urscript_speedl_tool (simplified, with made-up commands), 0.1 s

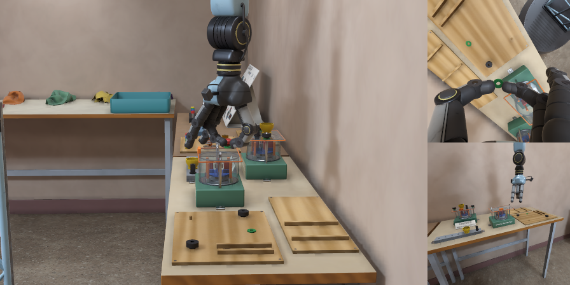R 37 308 1469, 0 100 0, -78 0 62, 12, tips 0 -19 158, 30 103 173, 0 16 160, -30 107 171. Camera 484, 0 20 98, 100 0 0

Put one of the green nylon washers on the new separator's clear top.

speedl(in_tool([-0.172, 0.160, -0.009, -0.01, 0.01, -0.21]), a=5)
rq_move(255)
set_thumb([0.000, 0.000, 0.000])
set_index([0.000, 0.000, 0.000])
set_middle([0.000, 0.000, 0.000])
set_ring([0.000, 0.000, 0.000])
